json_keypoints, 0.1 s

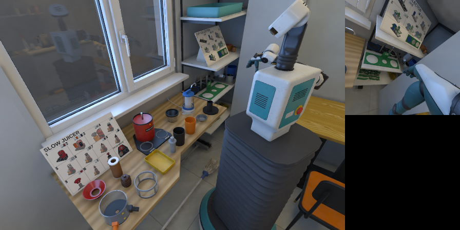R 486 -470 347, 14 -6 -99, 97 -21 15, 96, tips 15 -12 123, 21 106 124, 4 106 125, -13 107 122, -28 104 102. Base. Camera -398 706 884, 73 -37 -57, -49 -87 -5
{"arm": {"points": [469.2, -463.6, 465.2, 429.8, -458.1, 338.0, 542.0, -482.2, 355.1], "thumb": [15.0, -12.0, 123.1], "index": [21.1, 105.6, 124.2], "middle": [4.0, 106.3, 125.3], "ring": [-12.5, 106.7, 121.6], "little": [-28.1, 104.4, 102.2]}, "base": [0.0, 0.0, 0.000]}

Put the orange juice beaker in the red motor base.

{"arm": {"points": [473.8, -458.9, 449.9, 431.5, -451.4, 323.8, 544.0, -475.8, 337.9]}}
